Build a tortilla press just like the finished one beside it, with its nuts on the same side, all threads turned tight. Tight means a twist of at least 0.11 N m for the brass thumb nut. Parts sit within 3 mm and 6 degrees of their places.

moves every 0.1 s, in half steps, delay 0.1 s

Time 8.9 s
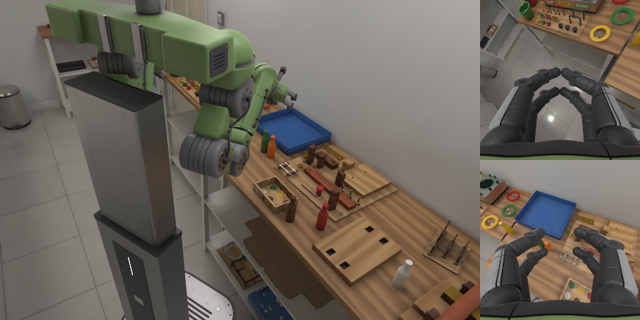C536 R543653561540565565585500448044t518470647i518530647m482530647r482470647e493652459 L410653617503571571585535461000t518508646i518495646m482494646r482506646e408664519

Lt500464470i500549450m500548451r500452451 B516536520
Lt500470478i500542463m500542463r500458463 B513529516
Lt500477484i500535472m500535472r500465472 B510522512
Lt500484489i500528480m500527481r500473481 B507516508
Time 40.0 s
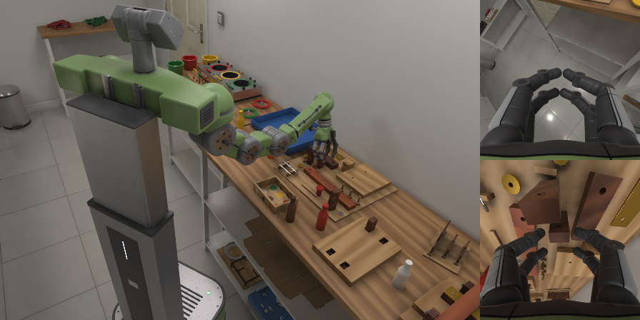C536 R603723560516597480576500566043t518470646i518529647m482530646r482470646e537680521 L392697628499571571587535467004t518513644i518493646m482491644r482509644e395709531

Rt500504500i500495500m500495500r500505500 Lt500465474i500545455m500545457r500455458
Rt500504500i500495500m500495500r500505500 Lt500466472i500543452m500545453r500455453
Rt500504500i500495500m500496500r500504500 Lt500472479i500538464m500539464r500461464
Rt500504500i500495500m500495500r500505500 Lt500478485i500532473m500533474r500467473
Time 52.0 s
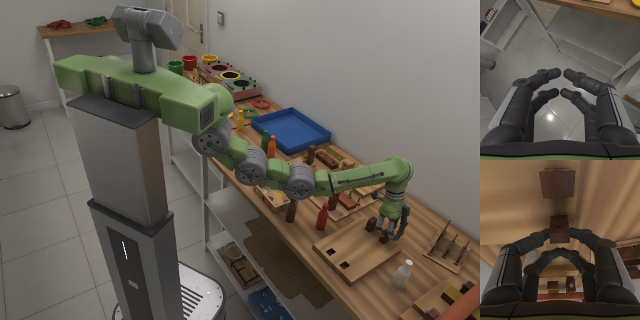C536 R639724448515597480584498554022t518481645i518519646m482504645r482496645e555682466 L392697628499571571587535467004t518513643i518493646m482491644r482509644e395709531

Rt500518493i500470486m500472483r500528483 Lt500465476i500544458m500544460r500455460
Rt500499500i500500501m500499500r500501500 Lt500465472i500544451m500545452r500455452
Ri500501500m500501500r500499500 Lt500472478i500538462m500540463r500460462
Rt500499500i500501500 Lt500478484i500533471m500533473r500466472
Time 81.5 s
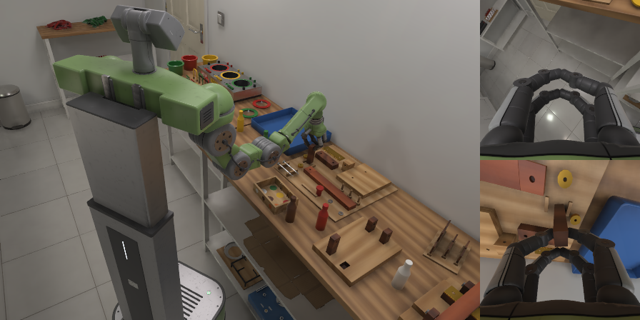C536 R593717573518597519429499570011t519489644i518516645m482504645r482496645e529687513 L392697628499571571587535467000t518506640i518497642m482496640r482505641e395710533

Rt499538471i500446453m500451447r500549447 Lt500501501i500503500m500503500r500496499
Lt500507503i500494504m500495504r500505503
hold
Lt500502501i500499501m500499500r500500501
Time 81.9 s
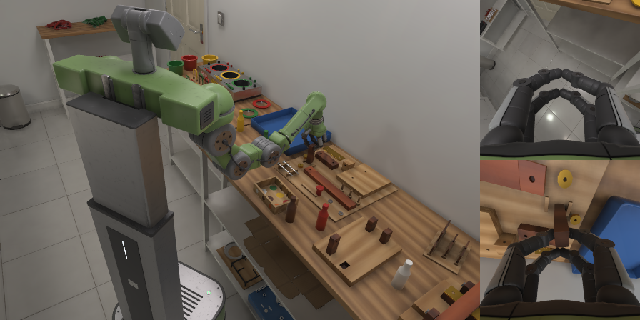C536 R593717573518597519429499570011t518489644i518516645m482504645r482496644e529687513 L392697628499571571587535467001t518511642i518495645m482493643r482508644e395710533

Lt500480490i500526482m500527483r500473483
Lt500465477i500545458m500544460r500455460
Lt500465472i500543452m500545453r500455452
Lt500472479i500538463m500539464r500460463
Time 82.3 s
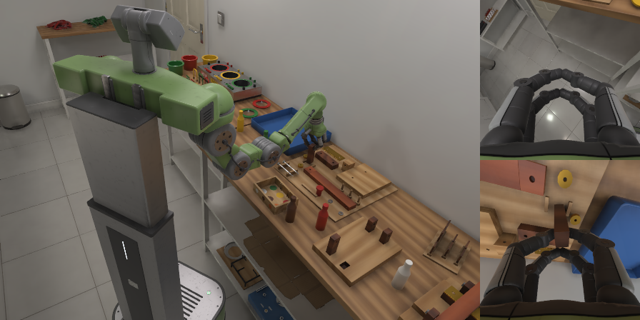C536 R593717573518597519429499570011t518489644i518516645m482504645r482496644e529687513 L392697628499571571587535467000t518506640i518497642m482496640r482505642e395710533

Lt500478484i500533472m500532474r500466472
Lt500485490i500526480m500525482r500473480
Lt500491494i500519488m500518489r500480487
Lt500496498i500511494m500510495r500488494
Lt500502501i500502500m500502500r500497499
Lt500506503i500494504m500495504r500504503
hold
R501486495e501502502 Lm500497502e501494495
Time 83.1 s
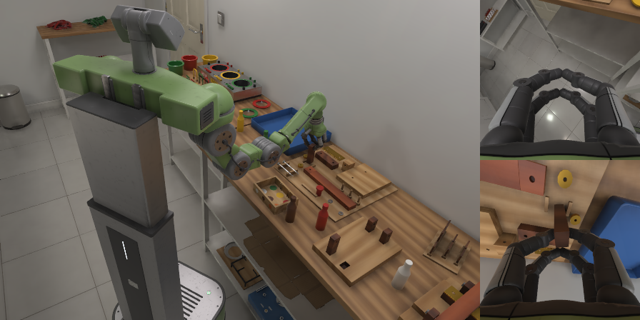C536 R593717573518597519429499570011t518489644i518516645m482504645r482496644e529687513 L392697628499571571587535467001t518512643i518495645m482493643r482508644e395710533

R506466487 Lt500484492i500522486m500522486r500477486
R521454462 Lt500467479i500542462m500542464r500458464
R540454427 Lt500463470i500545448m500546449r500454449
R554462400498500501500 Lt500470477i500540460m500541461r500459460
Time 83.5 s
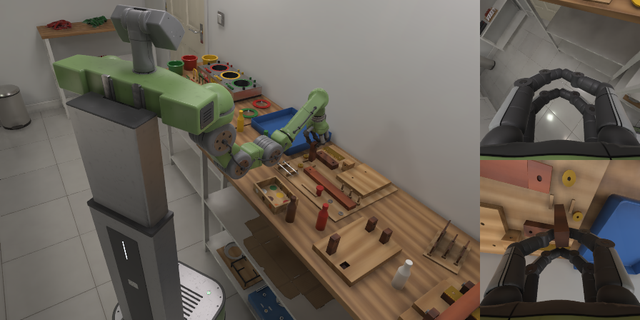C536 R596710567518597519429499570011t518489644i518516645m482504645r482496644e532684510 L392697628499571571587535467000t518507641i518498642m482496641r482505642e395710532

R558472386 Lt500476483i500535469m500535471r500465470
R554478379 Lt500483488i500529477m500528479r500472478
R547484376 Lt500489493i500521485m500521487r500479486
R542486375500502500500 Lt500495497i500513492m500513493r500486492
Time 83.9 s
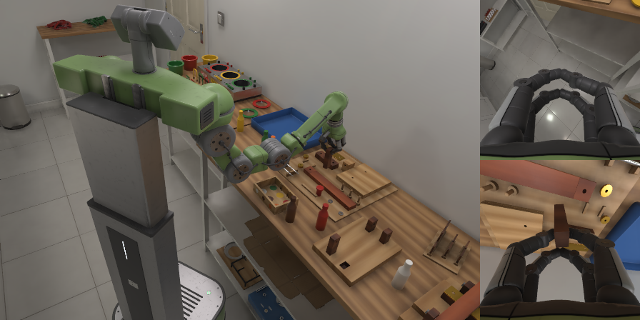C536 R608704543517597519429499570011t518489644i518516645m482504645r482496644e538682498 L392697628499571571587535467000t518506640i518497643m482496641r482505641e395710532

R535488375499504498500 Lt500500501i500505498m500504498r500494498
R528490371497504499500 Lt500506503i500495503m500495503r500503502
R522490368498504501500 Lt500506503i500494504m500495503r500504503
R514492368500506500500 Lt500504502
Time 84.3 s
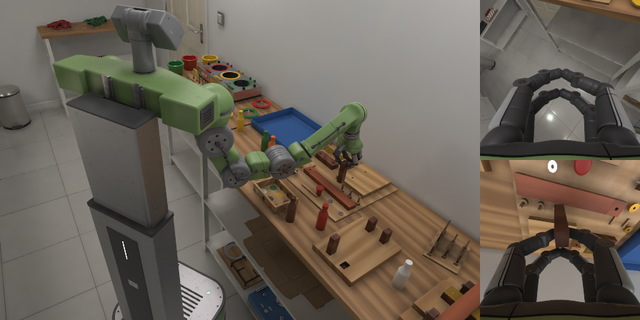C536 R616702516518597518430499572011t518489644i518516645m482504645r482496644e540680485 L392697628499571571587535467000t518511642i518495644m482493643r482507643e395710532

R508494369500506500500 Lt500484492i500522486m500522487r500478487
R501496369497506499500 Lt500467478i500543462m500542465r500458464
R494498369497508499500 Lt500463470i500546448m500546451r500454450
R487498368498508501500 Lt500470477i500540460m500541461r500459460
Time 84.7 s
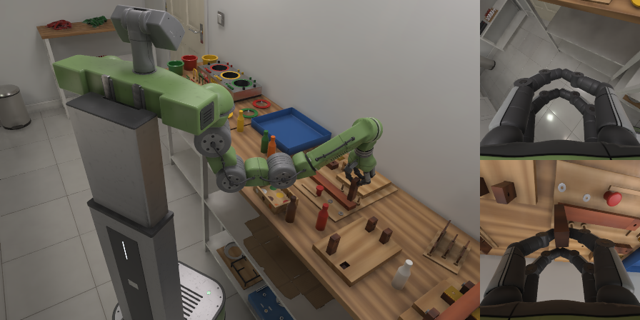C536 R618702487519597517434500575011t518489644i518516645m482504645r482496644e539680472 L392697628499570571587535467000t518507641i518498642m482496641r482505642e395710532

R480498370498508501500 Lt500477483i500535469m500534471r500465470
R473500372500508500500 Lt500483488i500529477m500528479r500471478
R465504372500508500500 Lt500489493i500521485m500520487r500479486
R459506373498508501500 Lt500495497i500513492m500513493r500486492
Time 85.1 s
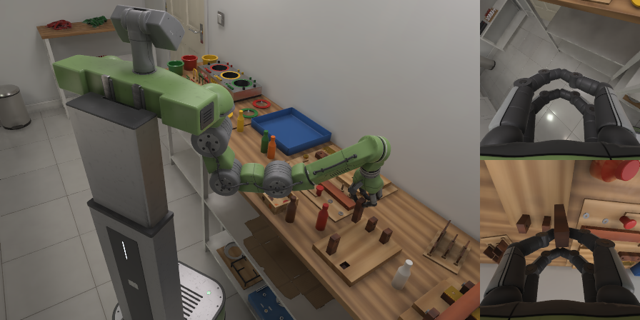C536 R613702459520597517438499579011t518489644i518516645m482504645r482496644e534679460 L392697628499571571587535467000t518506640i518497642m482496641r482505641e395710532

R452508377498508501500 Lt500500501i500504498m500505499r500495498
R450512388498508501500 Lt500506503i500495503m500496503r500504502
R452516403498508501500 Lt500506503i500494504m500495503r500504503
R461518428498506501500 Lt500504502i500496503
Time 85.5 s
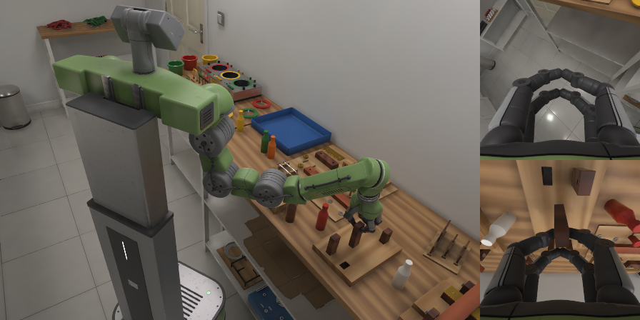C536 R604704434521597515443499582011t518489644i518516645m482504645r482496644e528680451 L392697628499570571587535467000t518511642i518495644m482493643r482508643e395710532

R472518454500504500500 Lt500484492i500522486m500522487r500478487
R484514477 Lt500467478i500542462m500542465r500457464
R493506492497502499500 Lt500463470i500545449m500546451r500454450
R497500499t501538473i500446452 Lt500470477i500540460m500540461r500459460
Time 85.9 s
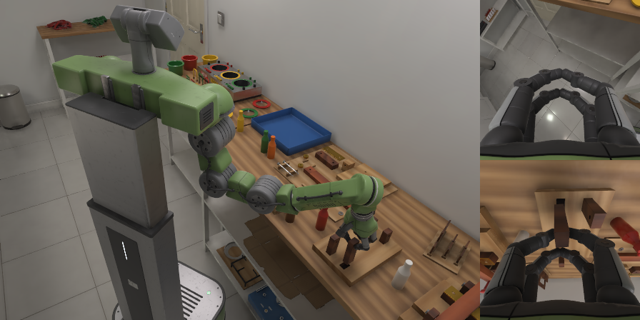C536 R599708425521597515445499583011t518489644i518516645m482504645r482496644e525683448 L392697628499570571587535467000t518507641i518498642m482496641r482505642e395710532

Lt500476483i500534470m500534471r500465470
Lt500483488i500528478m500528479r500471478
R497498499 Lt500488493i500521486m500520487r500478486
Lt500494496i500513492m500513493r500486492
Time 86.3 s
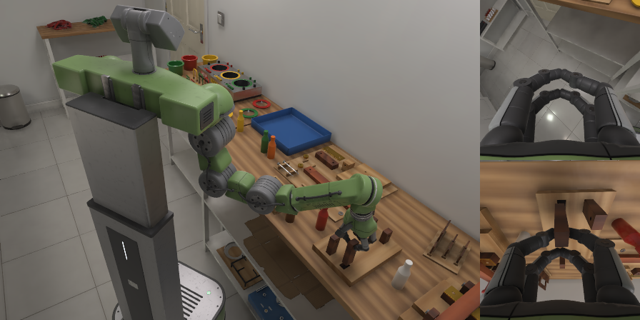C536 R599708425521597514445500584011t519489644i518516645m482504645r482496644e525683449 L392697628499570571587535467000t518507640i518497642m482495641r482505642e395710532

Lt500500501i500504499m500505499r500494498
Lt500506503i500495503m500496503r500504502
Lt500506503i500494504m500495503r500504503
Lr500503502
R497498502 Lt500484492i500522486m500522487r500478487
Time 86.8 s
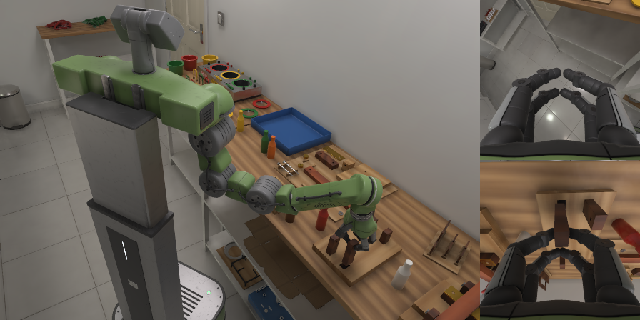C536 R599708425521597514445500584011t519489644i518516645m482504645r482496644e525683449 L392697628499570571587535467005t518513644i518492646m482491644r482509644e395710532

Lt500467479i500543462m500542465r500458464
Lt500463470i500546448m500546450r500454449
Lt500470477i500540460m500541461r500459460
Lt500476483i500535469m500534471r500465470
Lt500483488i500528477m500528479r500471478
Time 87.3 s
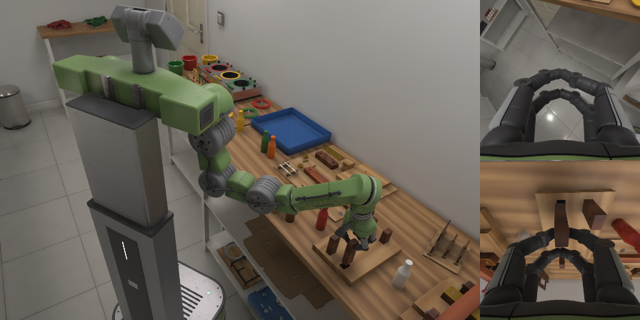C536 R599708426521597514445500584011t519489644i518516645m482504645r482496644e525683449 L392697628499570571587535467000t518508640i518497642m482495641r482506641e395710532

Lt500489492i500521485m500520486r500479485
Lt500495496i500513492m500513493r500486492
Lt500500501i500504498m500505498r500495498
Lt500506503i500495504m500496503r500504503
Lt500505503i500494504m500495503r500504503
hold
Lt500483491i500524484m500524485r500476485
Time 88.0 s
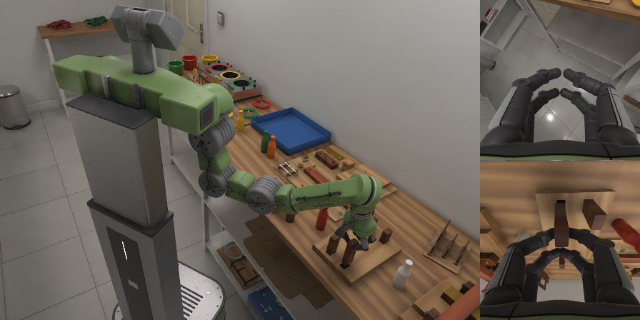C536 R599708426521597514445500584011t519489644i518516645m482504645r482496644e525683449 L392697628499570571587535467005t518513643i518492646m482491644r482509644e395710532

R497500499502500499500 Lt500466477i500543460m500543463r500457462
R496506500504498500500 Lt500464470i500545449m500546451r500454450
R495510499504498500500 Lt500471478i500539461m500540463r500459462
R495514499503498498500e495506499 Lt500477483i500534470m500534472r500465471
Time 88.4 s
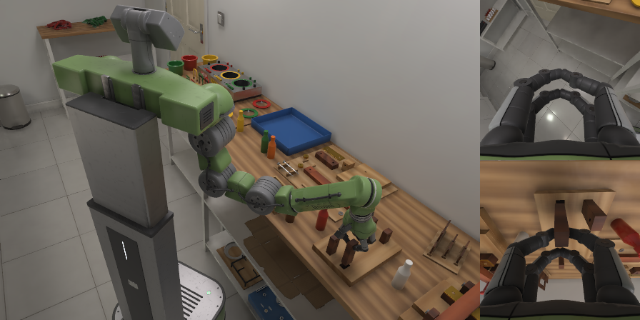C536 R599710426521596516445498583011t519489644i518516645m482504645r482496644e525684448 L392697628499570571587535467000t518506640i518497642m482496640r482505641e395710532

R495514499503498498500e493506500 Lt500484489i500528478m500527480r500472479
R496512500e495506499 Lt500489493i500520486m500519487r500479486
R496512500502500499500e496506500 Lt500495498i500512493m500512494r500487493
R497516499 Lt500501501i500503499m500504499r500495499
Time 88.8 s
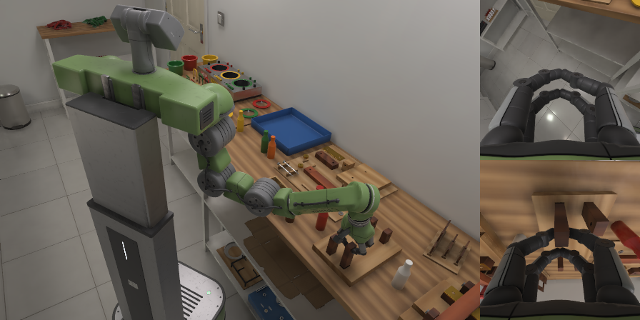C536 R598713426522596518444497583011t519489644i518516645m482504645r482496644e523685448 L392697628499570571587535467000t518507640i518497642m482495641r482505641e395710532

R497518499 Lt500507504i500494504m500495504r500505503
R497522499 Lt500506503r500504503
R498520501 Lt500504502i500496503
R498512501 Lt500482491i500524484m500524485r500475485
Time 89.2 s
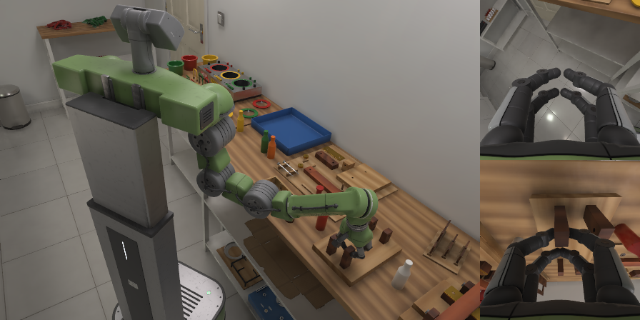C536 R598718426522596518444497583011t519489644i518516645m482504645r482496644e523688449 L392697628499570571587535467006t518514644i518492646m482491644r482509645e395710532

Lt500466477i500544460m500544462r500456462
Lt500463470i500545449m500546450r500454450
Lt500471477i500539461m500540461r500460461
Lt500477483i500534470m500534471r500465470
Rt499538473i501446451 Lt500483489i500528479m500527480r500472479
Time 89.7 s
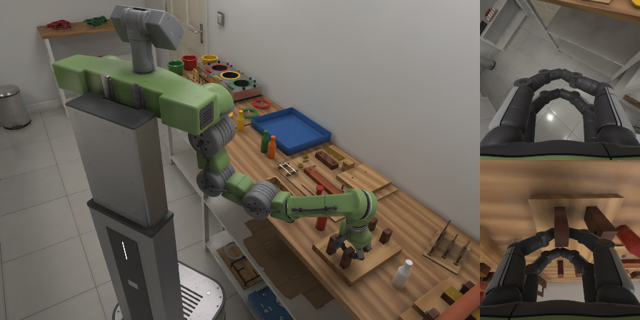C536 R598718426522596518444497583011t519489644i518516645m482504645r482496644e523688449 L392697628499570571587535467000t518506640i518497642m482496641r482505641e395710532

Lt500489493i500520486m500520486r500479486
Lt500495497i500512493m500513493r500487493
Lt500501501i500504499m500504499r500496499
Lt500506503i500494504m500495503r500505503
hold
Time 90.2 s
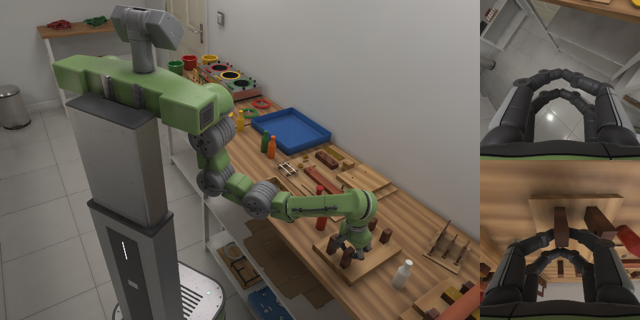C536 R598718426522596518444497583011t518489644i518516645m482504645r482496644e523688449 L392697628499570571587535467000t518510642i518496644m482493643r482507643e395710532

Lt500502501i500498501m500499501r500500501
Lt500481490i500526482m500526483r500473483
Lt500465476i500544458m500544460r500456460
Lt500464471i500544450m500546451r500455450
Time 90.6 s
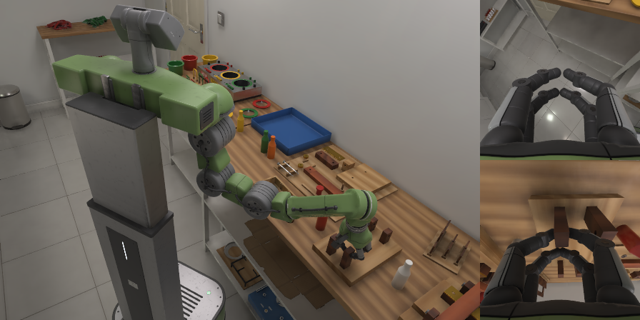C536 R598718426522596518444497583011t518489644i518516645m482504645r482496644e523688449 L392697628499570571587535467000t518508641i518498642m482495642r482505642e395710532

Lt500470476i500540459m500541460r500459459
Rt500525486i501461476m500463473r500536473 Lt500476482i500535468m500535470r500464469
Rt500505498i500492498m500492497r500508497 Lt500482487i500529476m500529478r500471477
Rt500499500i500500501m500501500r500499500 Lt500488492i500522484m500522485r500478484
Rt500499500i500501500 Lt500494496i500515491m500515492r500485491
Rt500499499i500501499m500501499r500499499 Lt500499500i500506498m500506498r500493497
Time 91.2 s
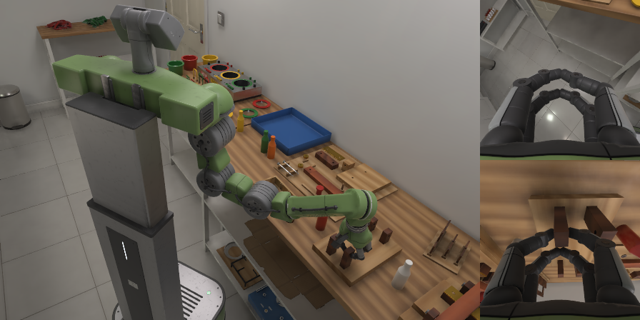C536 R598718426522596518444497583015t518487645i518518646m482506646r482493646e523688449 L392697628499570571587535467000t518507640i518497642m482496641r482505641e395710532

Rt500499499i500501499m500501499r500499499 Lt500505503i500497503m500497503r500502502
Rt500493500i500506500m500509500r500491500 Lt500506503i500494504m500495503r500504503
R497498499t500490502i500508501m500513501r500487501
Ri500506501m500513501r500488501 Lt500488495i500516491m500517491r500483491
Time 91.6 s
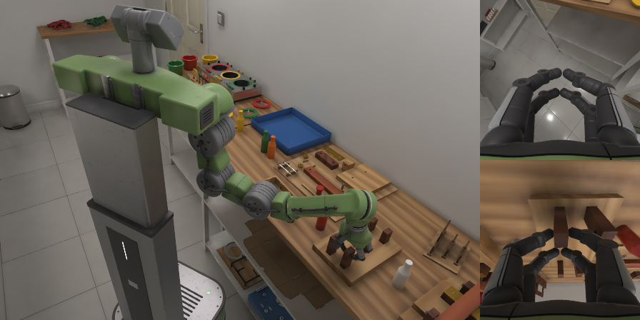C536 R598718426522596518444497583027t518480645i518523646m482513645r482486645e523688449 L392697628499570571587535467005t518513643i518493645m482491644r482509644e395710532

Rt501497502i500501501m500508501r500492501 Lt500470482i500539468m500539470r500461469
Rt501501501i500498501 Lt500461469i500547447m500547450r500453449
Ri500497500 Lt500468476i500541458m500542459r500458458
Rm500501500 Lt500475482i500536467m500536469r500463468
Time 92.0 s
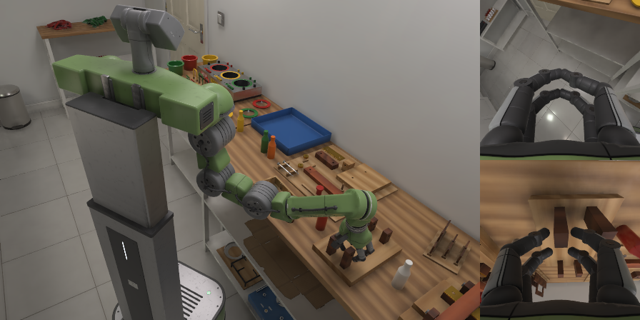C536 R598718426522596518444497583030t519478647i518523647m482521646r482479646e523688449 L392697628499570571587535467000t518506641i518497642m482496641r482505641e395710532

Lt500481487i500531475m500529477r500470476
Ri500499500 Lt500487491i500523483m500522484r500477484
Lt500493495i500515490m500514491r500484490
Lt500499499i500506497m500506497r500493497
Lt500505502i500497502m500498502r500502502
Lt500506503i500494504m500495503r500505503
hold
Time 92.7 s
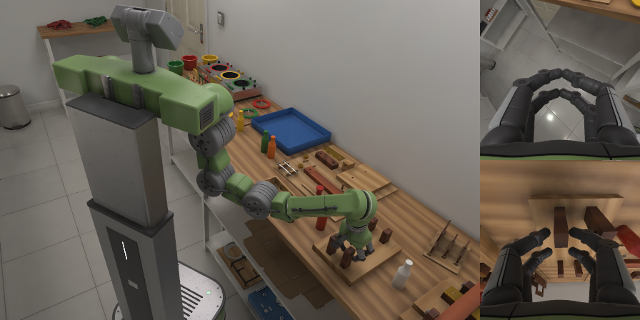C536 R598718426522596518444497583028t519478647i518522646m482522646r482479646e523688449 L392697628499570571587535467001t518512642i518495644m482493643r482508643e395710532

Lt500487494i500518489m500519490r500481489
Lt500469480i500540465m500540468r500459467
Lt500462470i500546448m500547451r500453450
Lt500469477i500540460m500541460r500458460
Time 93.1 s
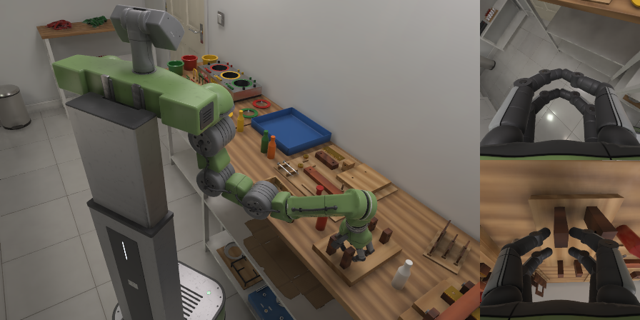C536 R598718426522596518444497583028t519478647i518522646m482522646r482479646e523688449 L392697628499570571587535467000t518506641i518498642m482496641r482504641e395710532

Lt500476482i500535469m500536469r500464469
Lt500482488i500529478m500529478r500471478
Lt500488492i500521485m500522485r500478485
Lt500494496i500514492m500514492r500486491
Lt500499500i500505498m500506498r500494497
Lt500505502i500496503m500497502r500503502
Lt500505503i500494504m500495503r500504503
hold
Lt500486494i500518489m500519489r500480489
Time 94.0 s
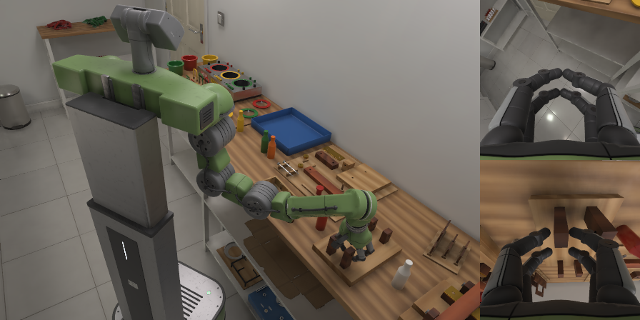C536 R598718426522596518444497583028t519478647i518522646m482522646r482479646e523688449 L392697628499570571587535467004t518513643i518493646m482491644r482509644e395710532

Lt500469480i500540465m500540467r500459467
Lt500463470i500546448m500547450r500453450
Lt500470476i500540459m500541460r500459459
Lt500476483i500535469m500535470r500464469
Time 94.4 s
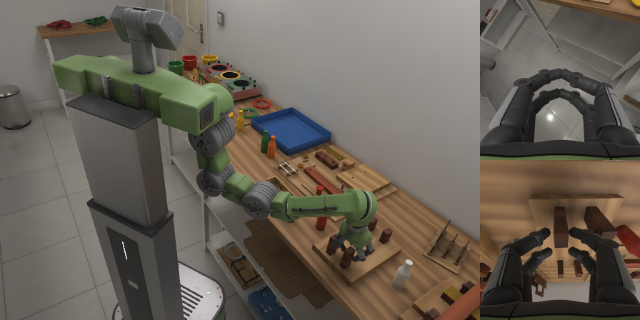C536 R598718426522596518444497583028t519478647i518522646m482522646r482479646e523688449 L392697628499570571587535467000t518506640i518497642m482496641r482504641e395710532

R497490499 Lt500482488i500529477m500529478r500471477
R497468499 Lt500488493i500522485m500522486r500478485
R502450511499492498500t500496500i500504500m500505500r500495500 Lt500494497i500514492m500514492r500486492
R512448535492474495500t500490500i500510500m500510500r500489500 Lt500499500i500506498m500506498r500494498
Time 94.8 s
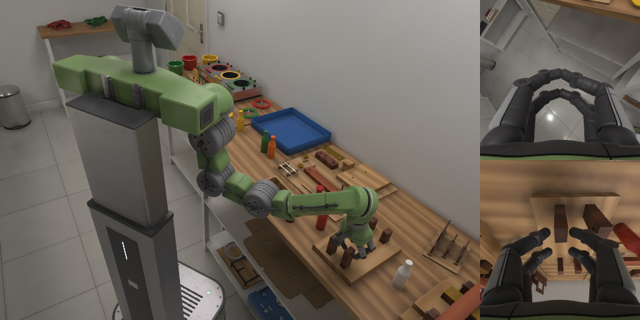C536 R599711427522596518440499580032t519476647i518524647m482524646r482476646e523685449 L392697628499570571587535467000t518508641i518497643m482495641r482506642e395710532

R522458561486454492500t500490500i500510500m500510500e510462529 Lt500505502i500496502m500497502r500503502e500502500
R531470579480442491500 Lt500506503i500494504m500495503r500504503
R533480587480436491500 Li500495503r500503502
R533488587480434491500 Lt500488495i500516491m500517491r500483491
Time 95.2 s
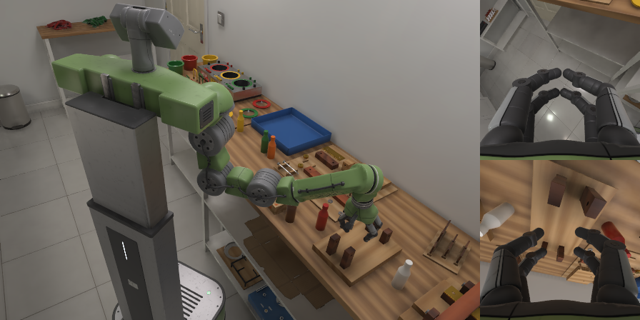C536 R605706442521597515415511552049t519467647i518532647m482532646r482468646e526679456 L392697628498570571587535467005t518513644i518492646m482491644r482509644e395710532

R535488586480434491500 Lt500470481i500539467m500539469r500461469
R535490586480434491500 Lt500461469i500547447m500547450r500453449
R532492586482434492500 Lt500468475i500541457m500542458r500458457
R532494586482432492500 Lt500474482i500536468m500536469r500463468
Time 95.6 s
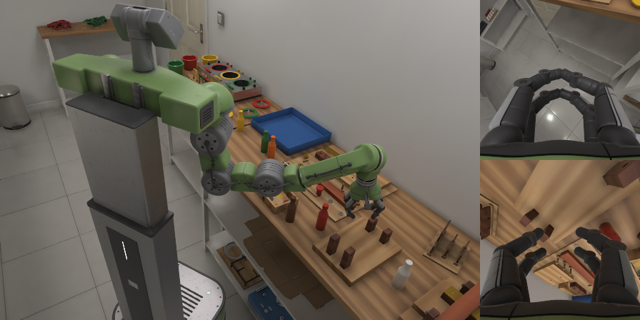C536 R613704460520597511402520503049t519467647i518532647m482532646r482468646e531675464 L392697628498570571587535467000t518506641i518498642m482496641r482505641e395710533

R533494587482432492500 Lt500481487i500530476m500529478r500470477
R533496587482434492500 Lt500486491i500523484m500522485r500477484
R532498586483434494500 Lt500493496i500515491m500515492r500485491
R532498586483434494500 Lt500499499i500506497m500506497r500493497
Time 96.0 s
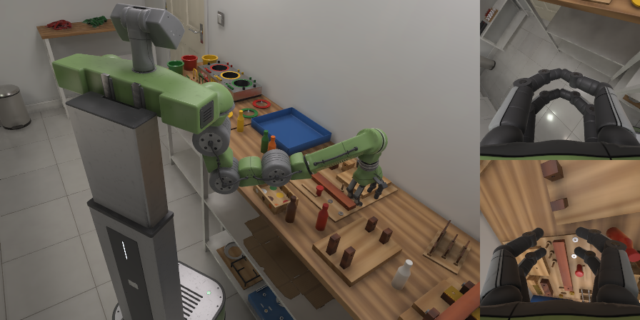C536 R620704479520598507414521453049t519467647i518533647m482532646r482468646e536671473 L392697628499571571587535467000t518507641i518497643m482495641r482505642e395710532

R532498586483434494500 Lt500505502i500497502m500497502r500502502
R532500586483434494500 Lt500506502i500494503m500495503r500504502
R533500587482434497500 Lt500504502r500503502
R533502587482434497500 Lt500488495i500516491m500517491r500483491
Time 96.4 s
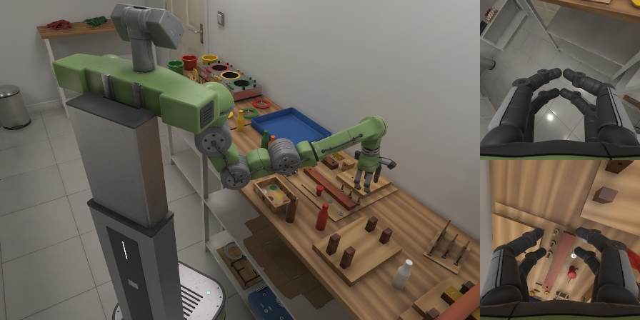C536 R628705498519598503448513415049t519467647i518533647m482532646r482468646e543666482 L392697628499570571587535467004t518513643i518493645m482491644r482509644e395710532

R535504586482432497500 Lt500470482i500539468m500539470r500461470
R534508584483432499500e540480551 Lt500462470i500547448m500547450r500453450
R532510586483434499500e541482553 Lt500468475i500541458m500542458r500458458e501502502
R533514583485436498500e537478550 Lt500475481i500536467m500536468r500464468
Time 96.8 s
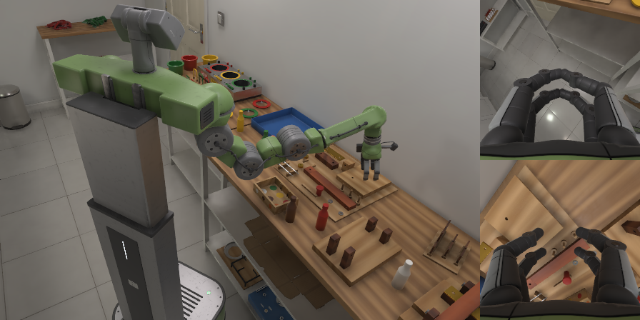C536 R635707516518598499496500400049t519467647i518533647m482532646r482468646e552660494 L392697628499570571587535467000t518506641i518497642m482496641r482504641e395710533

R530516573487442498500e535472547 Lt500481487i500531476m500529477r500470477e501498502
R518522550490460499500e525482534 Lt500487491i500523483m500522484r500477484e501498502
R510518529495476499500e514494520 Lt500493496i500515491m500515491r500485491e500496500
R503510510 Lt500499499i500506497m500507497r500493497
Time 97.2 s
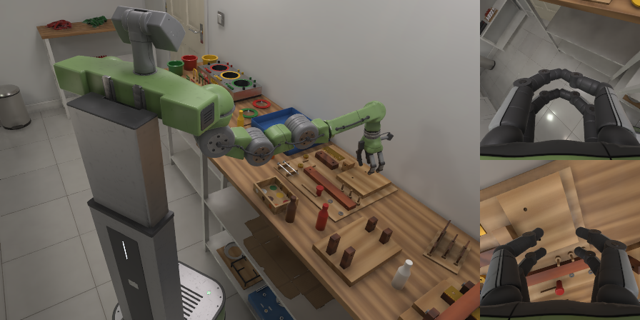C536 R640712528519598497528492404049t519467647i518533647m482532646r482468646e557655501 L392697628499571571587535467000t518507641i518497642m482495641r482505641e395710533

Lt500505502i500497503m500498502r500502502
Lt500506503i500494504m500495503r500504503
hold
Lt500488495i500516491m500516491r500485491
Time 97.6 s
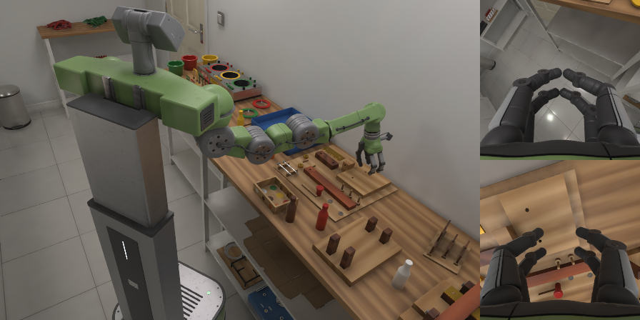C536 R641712529519598497529492405049t519467647i518533647m482532646r482468646e557655501 L392697628499570571587535467005t518513644i518493646m482491644r482508644e395710532

Lt500470481i500539467m500538469r500463469
Lt500461469i500547447m500546450r500454449
Lt500468475i500541457m500541459r500459459
Lt500474482i500536467m500535470r500465470
Lt500481487i500530476m500528479r500471478
